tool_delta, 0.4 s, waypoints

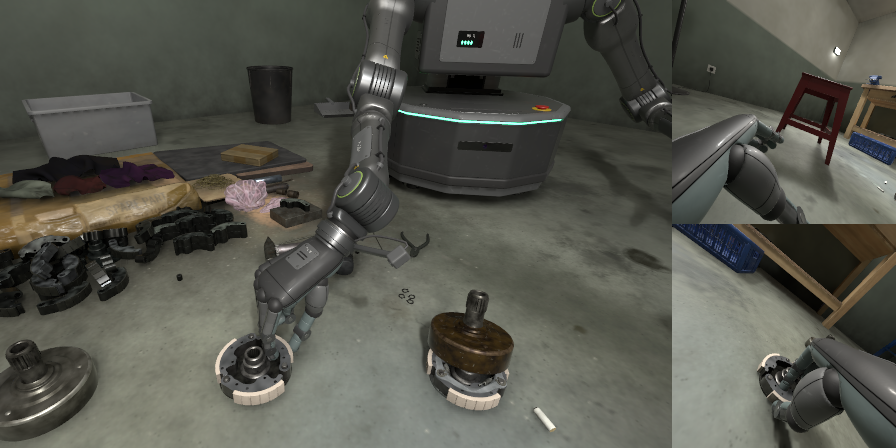R -67 407 377, -16 98 -10, -80 -19 -57, 6, tips 17 40 148, 18 74 150, 8 53 75, -12 51 67, -26 49 61. L 817 271 670, -68 46 -56, -47 31 83, 114, tips 18 13 147, 25 -124 148, 5 -124 149, -15 -125 145, -33 -123 122. Camera 432, 1 47 88, 100 -2 0

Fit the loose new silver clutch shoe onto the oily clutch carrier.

R500499502500500500505t500495500i499504500m500500501r500500501l500500501 L500500500500500500500
